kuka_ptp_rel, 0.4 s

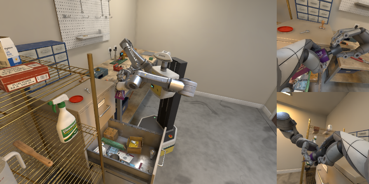R joints 131 48 -96 129 -163 59 -31, 544 124 1099, 46 73 -51, 69 8 72, 28, tips 15 28 134, 25 71 136, 7 73 136, -12 67 131. L joints 111 85 -90 113 143 -44 25, 559 165 1047, -35 -60 -72, -88 47 3, 14, tips 17 -38 130, 25 -72 133, 7 -66 133, -11 -72 128. Torso joints 517. Camera 886 1086 1578, -40 -77 -49, -90 42 6

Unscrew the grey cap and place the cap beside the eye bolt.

R: PTP_REL {A1 0.21, A2 -0.08, A3 0.09, A4 -0.02, A5 0.28, A6 0.06, A7 -0.04}
R: GRIP(13.1)
L: GRIP(0.0)
